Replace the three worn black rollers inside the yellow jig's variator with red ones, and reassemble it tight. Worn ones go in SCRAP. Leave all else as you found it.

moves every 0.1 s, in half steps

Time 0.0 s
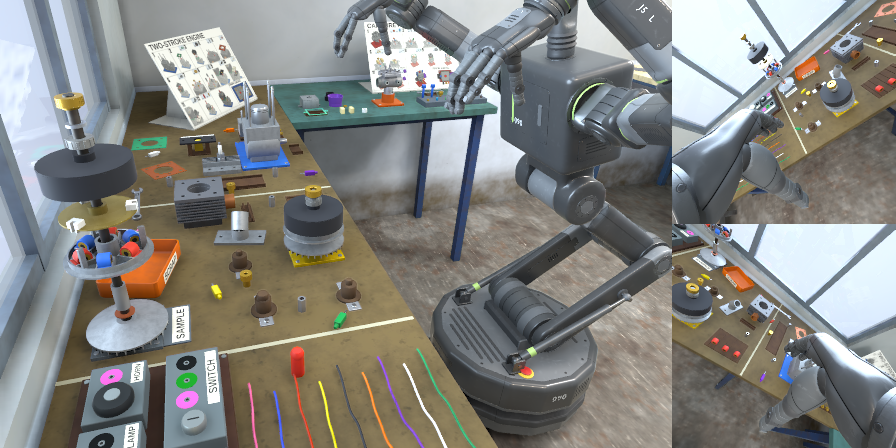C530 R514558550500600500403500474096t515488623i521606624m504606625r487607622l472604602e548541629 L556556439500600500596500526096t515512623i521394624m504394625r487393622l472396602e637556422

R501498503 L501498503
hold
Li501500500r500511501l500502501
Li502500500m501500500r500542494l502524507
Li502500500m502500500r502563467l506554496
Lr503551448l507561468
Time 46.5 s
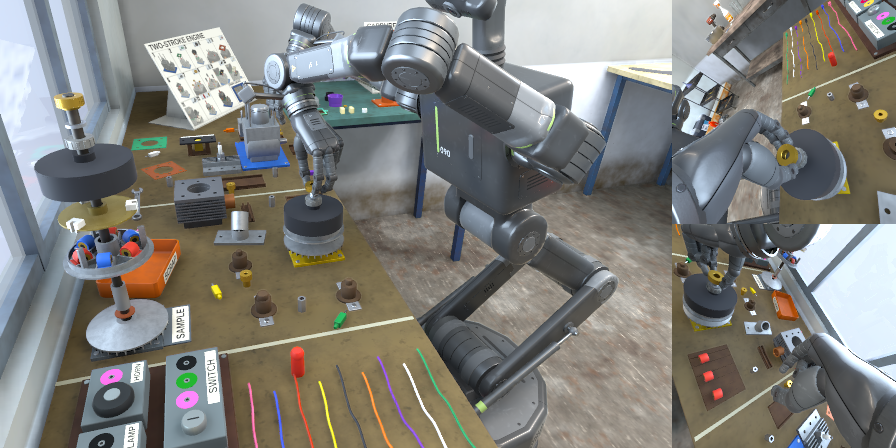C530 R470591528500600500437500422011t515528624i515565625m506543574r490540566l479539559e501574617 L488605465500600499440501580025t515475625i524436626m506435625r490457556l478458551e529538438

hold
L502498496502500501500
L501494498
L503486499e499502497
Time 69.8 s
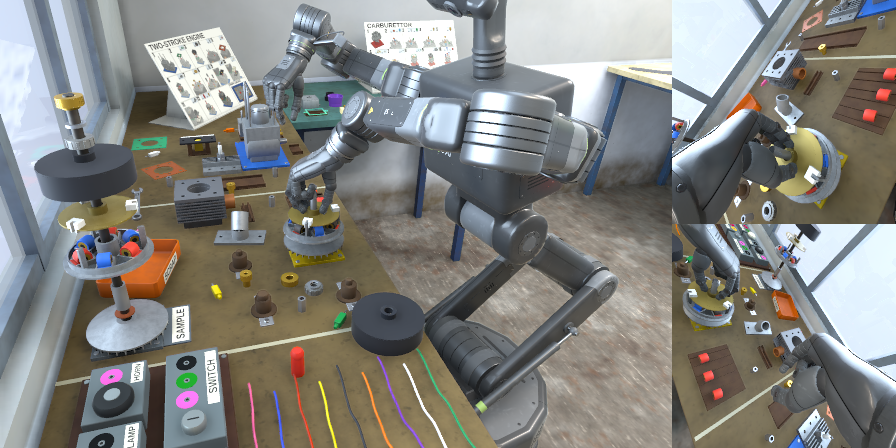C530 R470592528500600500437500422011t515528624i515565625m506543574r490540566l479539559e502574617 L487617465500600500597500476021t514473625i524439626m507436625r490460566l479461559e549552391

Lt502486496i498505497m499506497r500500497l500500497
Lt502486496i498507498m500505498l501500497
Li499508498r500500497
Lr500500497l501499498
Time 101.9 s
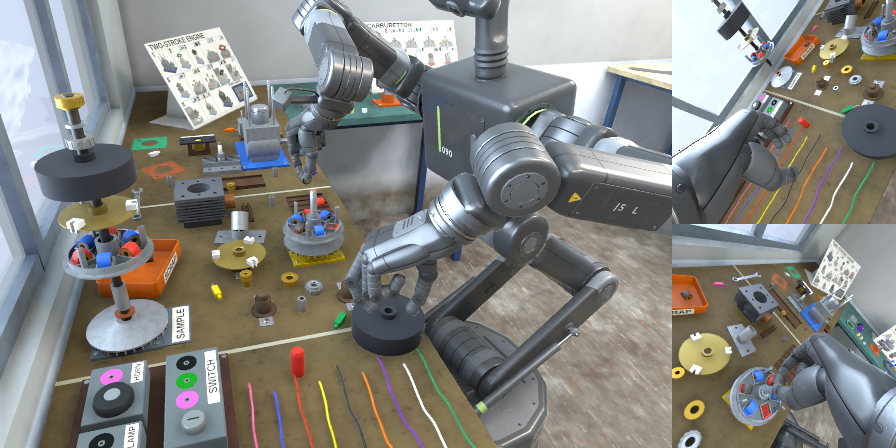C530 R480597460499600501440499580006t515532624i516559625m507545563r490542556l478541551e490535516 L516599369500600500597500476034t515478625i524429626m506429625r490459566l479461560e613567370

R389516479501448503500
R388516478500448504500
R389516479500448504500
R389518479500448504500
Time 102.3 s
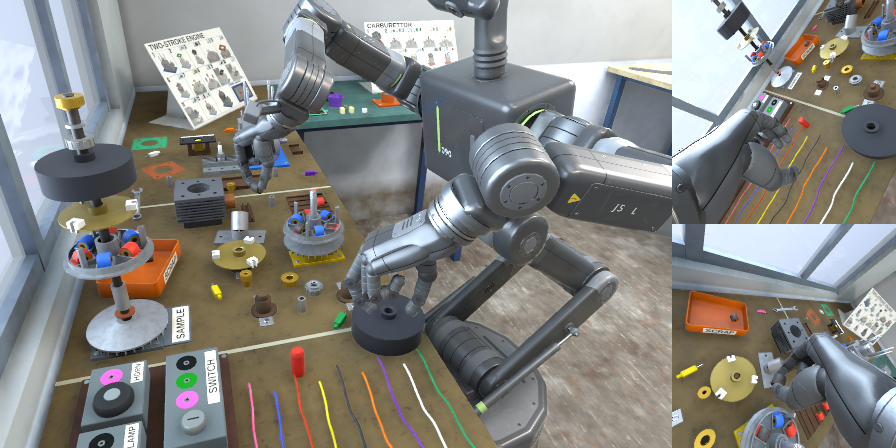C530 R458600456497600501416497555006t515532624i516559625m507545563r490542556l478541551e485539519 L516599369500600500597500476034t515478625i524429626m506429625r490459566l479461560e613567370

R388518478498448504500
R388518478498448504500
R389518479498448504500
R389516479500448504500
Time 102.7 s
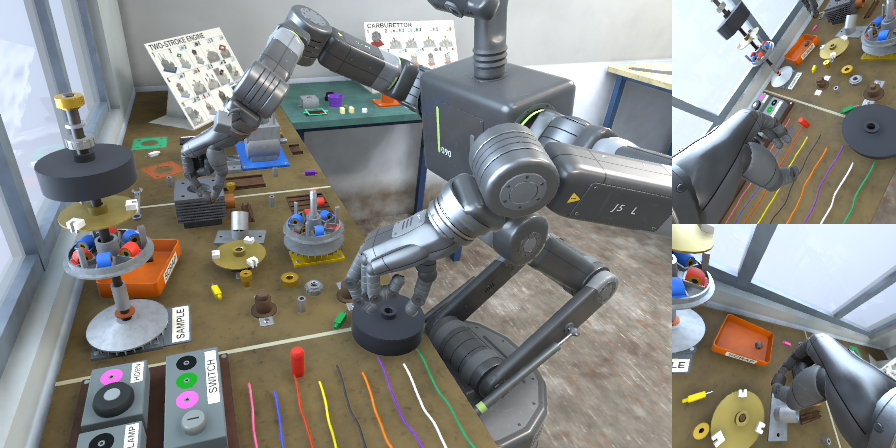C530 R437603451496600500403496522006t515532624i516559625m507545563r490542556l478541551e480545523 L516599369500600500597500476034t515478625i524429626m506429625r490459566l479461560e614567370

R388518478501448503500
R389518481499448502500
R389518479498448504500
R401530482498454504500
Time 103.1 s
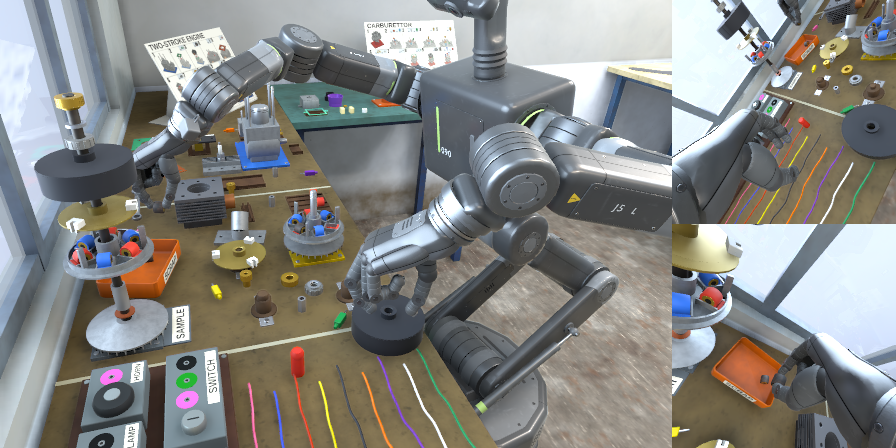C530 R415607446494600500401494487005t515532624i516559625m507545563r490542556l478541551e476554523 L516599369500600500597500476034t515478625i524429626m506429625r490459566l479461560e614567371

R421552486498464504500
R447570491497476501500
R476576496497488501500
R496566500
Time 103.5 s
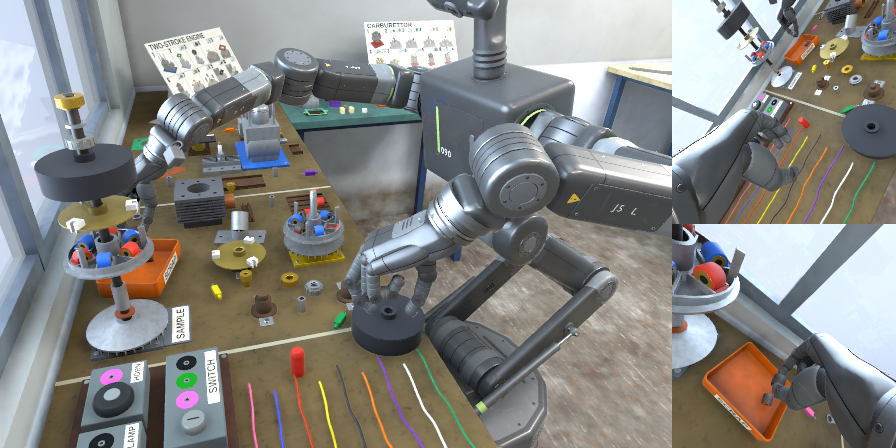C530 R406620444494600499404494473005t515532624i516559625m507545563r490542556l478541551e475566519 L516599369500600500597500476034t515478625i524429626m506429625r490459566l479461560e614567371

R501546503
R501524503
R501510503
hold
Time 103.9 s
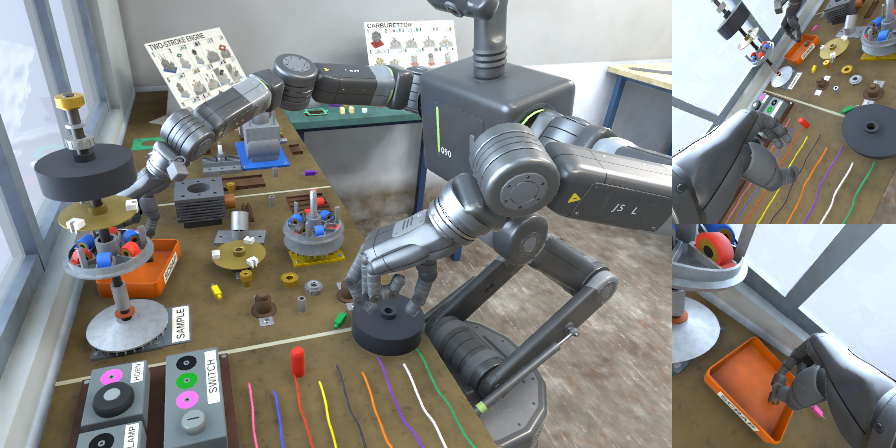C530 R406625444494600498404493473005t515532624i516559625m507545563r490542556l478541551e474569519 L516599369500600500597500476034t515478625i524429626m506429625r490459566l479461560e614567371

hold
hold
R504504502
R504514502
R504530502
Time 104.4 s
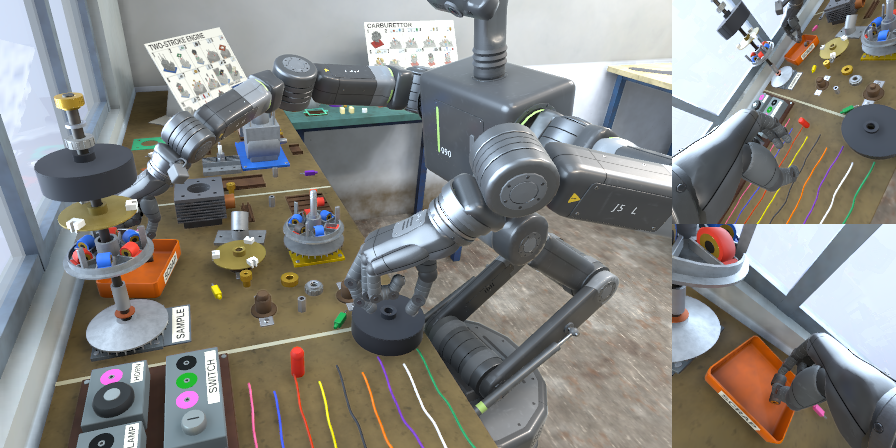C530 R406626444494600498404493473005t515532624i516559625m507545563r490542556l478541551e474570519 L516599369500600500597500476034t515478625i524429626m506429625r490459566l479461560e614567371

R502542501
R502540501
R501532503
R500518504
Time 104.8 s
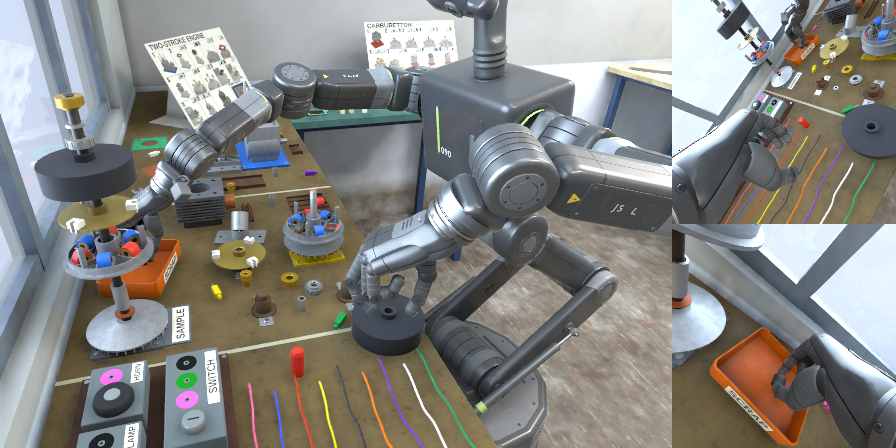C530 R406634444494600498404494473005t515532624i516559625m507545563r490542556l478541551e474574519 L516599369500600500597500476034t515478625i524429626m506429625r490459566l479461560e614567371

R501510503t502509498i501493498r500501500
R501504503t500503499i500498499
Rt500499500i500501500r500499500
R501500503t500498500i500501500r500499500
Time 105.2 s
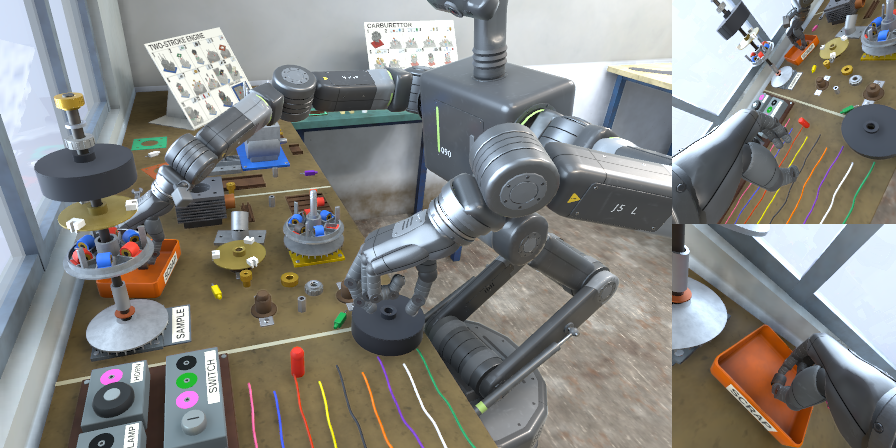C530 R406636444494600498404493473007t515531624i516561625m507545563r490543556l478541551e474575518 L516599369500600500597500476034t515478625i524429626m506429625r490459566l479461560e614567371

Rt500498500i500501500
Rt500498500i500502500
Rt500495500i500506500m500500502r500500501l500499501
Rt500497500m500501504r500498503l501497503
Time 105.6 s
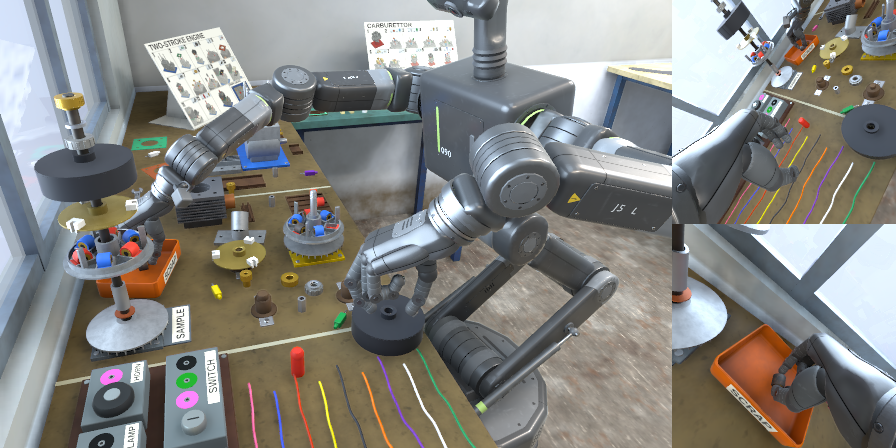C530 R406636444494600498404493473011t515528624i516563625m507545563r490542556l478541551e474575518 L516599369500600500597500476034t515478625i524429626m506429625r490459566l479461560e614567371

Rt500498500i499504500m500499505r500499506l501498505
Rm499500506
Rm499499504r500500503
Rr500500502l500500502
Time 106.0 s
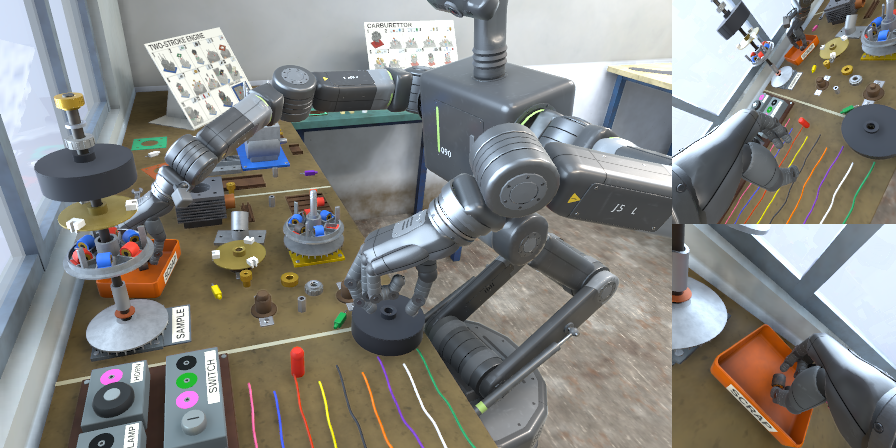C530 R406636444494600498404493473015t515526624i515568625m506545570r490540562l479539556e474575518 L516599369500600500597500476034t515478625i524429626m506429625r490459566l479461560e614567371

R501492503m500500502r500500502
R501484503m500500502r500500502l500500502
R501468503m500500502r500500502
R503450503m500500502r500500502l501500502
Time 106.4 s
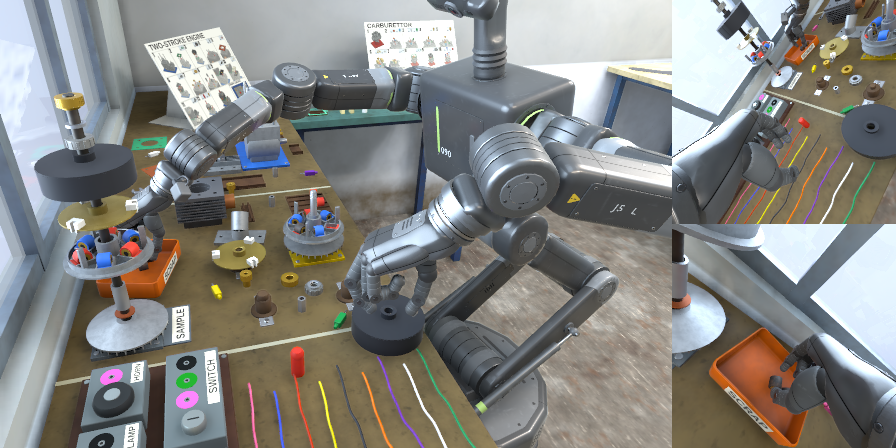C530 R406632444494600498404493473015t515526624i515568625m506544572r490540565l478539558e474573519 L516599369500600500597500476034t515478625i524429626m506429625r490459566l479461560e614567371

R502426505
R502404505500502500500
R512402512500512500500m500499501
R533420525498532499500e509440510
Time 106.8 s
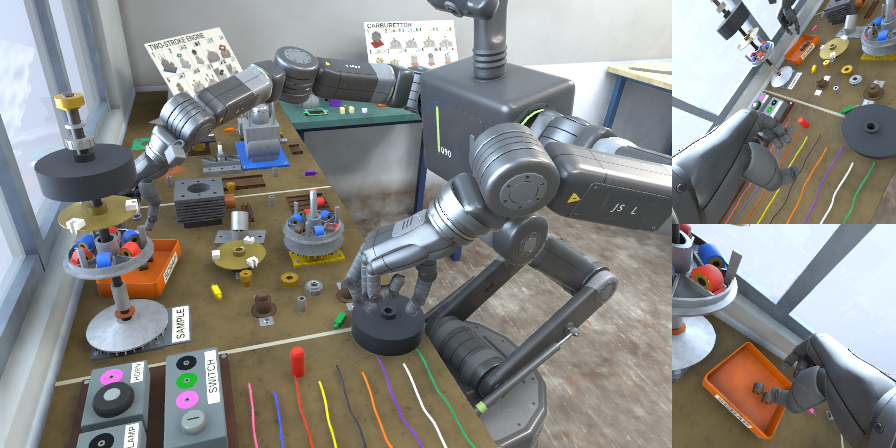C530 R407615445493600499403493478015t515526624i515568625m506544574r490541566l479539559e475565520 L516599369500600500597500476034t515478625i524429626m506429625r490459566l479461560e614567371

R556448546498556499500e509436519
R575476565499578497500e512442512
R585494576499592497500
R589500577500596496500
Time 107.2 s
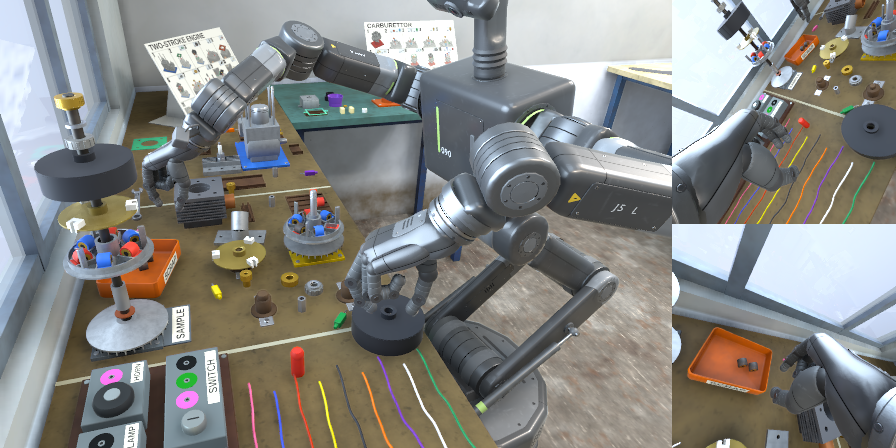C530 R422611457494600500405494530015t515526624i515568625m506543574r490541566l479539559e477553524 L516599369500600500597500476034t515478625i524429626m506429625r490459566l479461560e614567371

R592502579502598496500
R592504579502598496500
R594502581500600496500
R592502581499600497500
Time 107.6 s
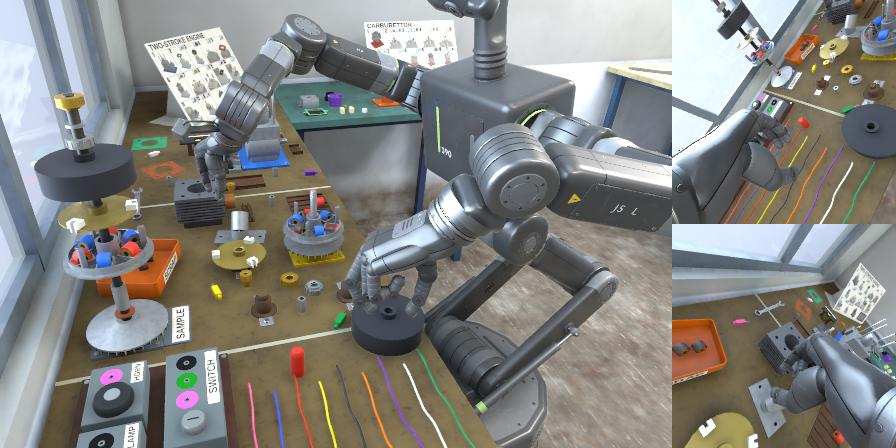C530 R439611472497600502443496582015t515526624i515568625m506543574r490541566l479539559e478550524 L516599369500600500597500476034t515478625i524429626m506429625r490459566l479461560e614567370

R592502581499600497500e501486518 Le500500500
R592502581500598496500e499482528
R592500581499598497500e503468538
R592502579499598497500e499472552
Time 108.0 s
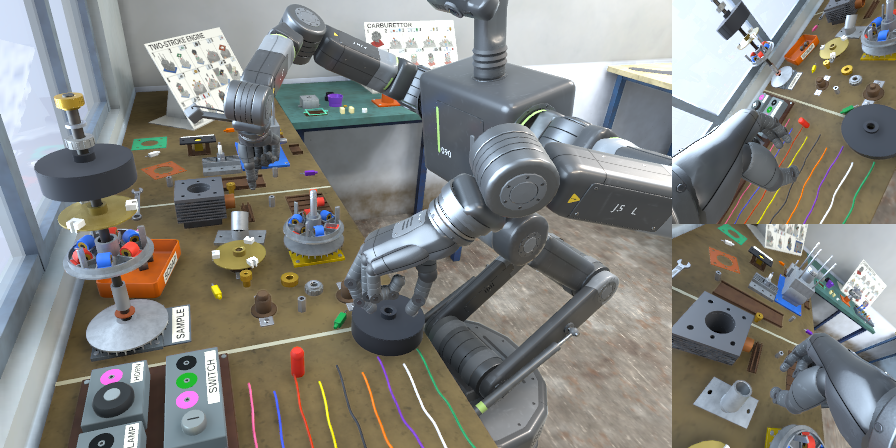C530 R457612487498600503505498600015t515526624i515568625m506543574r490541566l479539559e477546531 L516599369500600500597500476034t515478625i524429626m506429625r490459566l479461560e614567370

R592502579498600499500e498474571
R592502581497600497500e494484589
R592504581497600497500e494494611
R592502579496600498500e500498626
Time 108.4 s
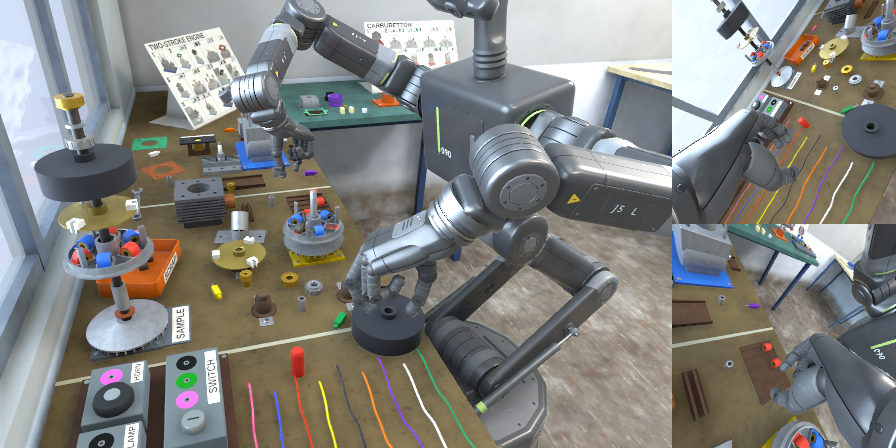C530 R475612502499600501566499575015t515526624i515568625m506543574r490541566l479539559e477542548 L516599369500600500597500476034t515478625i524429626m506429625r490459566l479461560e613568370

R590508575498594499500e508502628
R580524567499584497500e509520621
R560542552497566497500e502542601
R533560529499538497500e489556561
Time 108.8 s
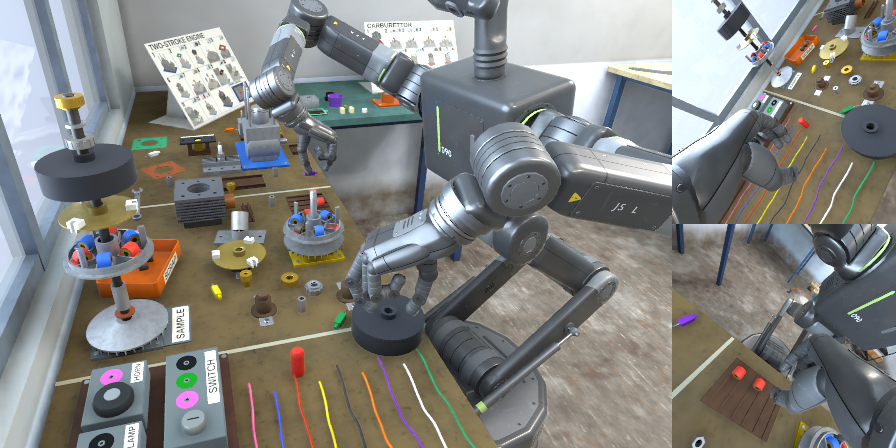C530 R489618514500600500594500534015t515526624i515568625m506543574r490541566l479539559e478545571 L516599369500600500597500476034t515478625i524429626m506429625r490459566l479461560e614567370

R514564513
R504552502500504500500
R502530501
hold
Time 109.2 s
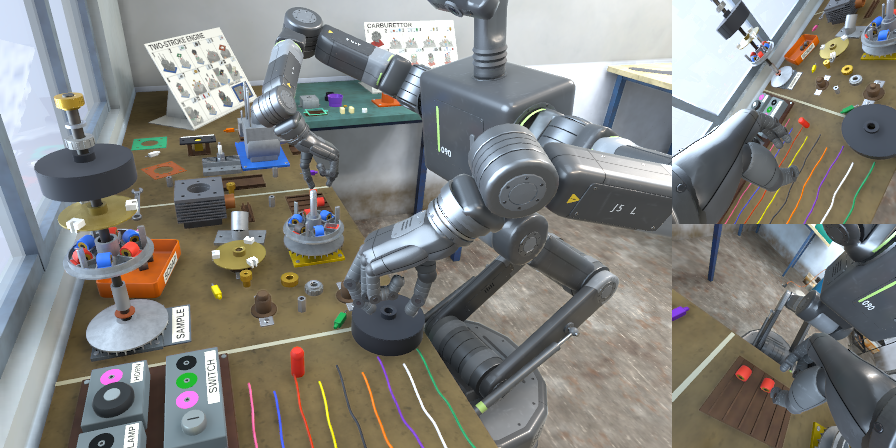C530 R489627514500600501595500531015t515526624i515568625m506543574r490541566l479539559e476551573 L516599369500600500597500476034t515478625i524429626m506429625r490459566l479461560e613567371

R503502503498500499500
hold
hold
R497506501
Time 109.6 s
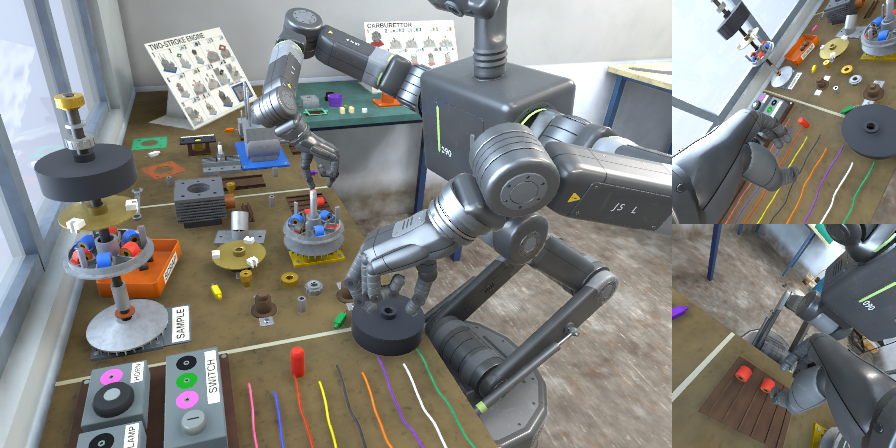C530 R490627514500600500595500531015t515526624i515568625m506543574r490541566l479539559e476552573 L516599369500600500597500476034t515478625i524429626m506429625r490459566l479461560e614567371

R497514503e493522501
R497524503500502500500e489534504
R499530502
R501530503 L501496503
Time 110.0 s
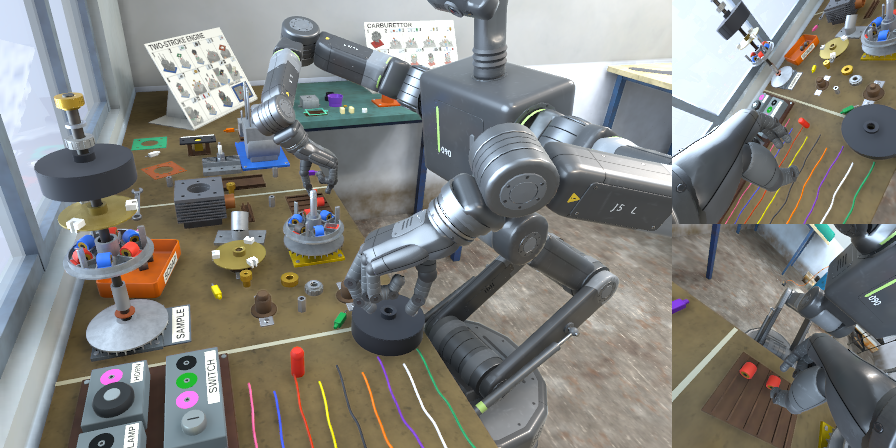C530 R489632514500600500595500530015t515526624i515568625m506543574r490541566l479539559e474557574 L516599369500600500597500476034t515478625i524429626m506429625r490459566l479461560e613567370

R501524503
R501516503
R501510503t500503500i500497500
R501506503t500505500i500495500
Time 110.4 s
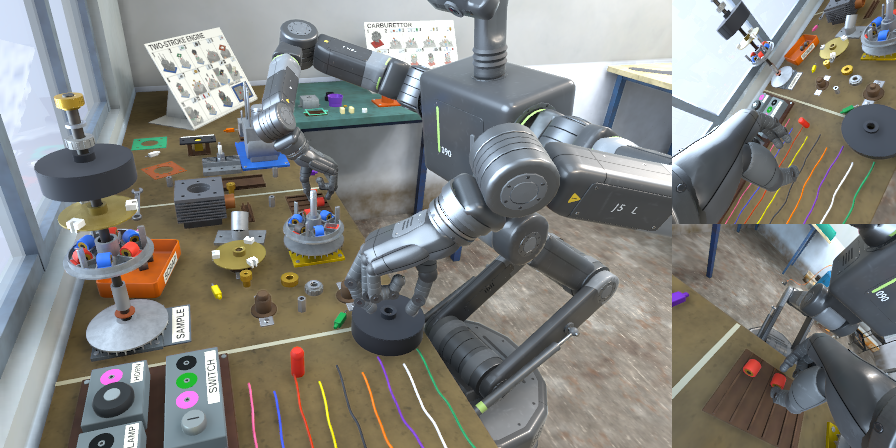C530 R489636514500600500595500530013t515527624i515566626m506543574r490541566l479539559e474559573 L516599369500600500597500476034t515478625i524429626m506429625r490459566l479461560e614567370

Ri500495500
Rt500504500i500494500
Rt500504500i501494500
Rt500504500i501494500
